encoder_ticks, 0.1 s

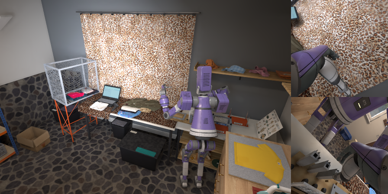R joints 125 32 -126 112 -43 42 60, 339 -12 162, 14 33 -93, -92 39 1, 40, tips 15 19 124, 24 75 125, 6 74 125, -10 40 66. L joints 44 28 29 117 57 -60 71, 559 342 458, 67 -74 -2, -74 -67 0, 96, tips 15 12 123, 21 -106 124, 4 -106 125, -13 -107 122. Torso joints 432. Base. Camera -1641 557 1340, 90 4 -43, 4 -100 1
3470,2412,611,3326,1563,2529,2732,40,15,19,124,24,75,125,6,74,125,-10,40,66,2552,2362,2374,3374,2695,1365,2855,96,15,12,123,21,-106,124,4,-106,125,-13,-107,122,432,0,0,2048

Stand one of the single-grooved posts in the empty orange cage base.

3469,2423,602,3337,1550,2529,2721,40,15,19,124,24,75,126,6,74,125,-10,41,66,2552,2361,2374,3375,2695,1365,2855,96,15,12,123,21,-106,124,4,-106,125,-13,-107,122,432,0,0,2048
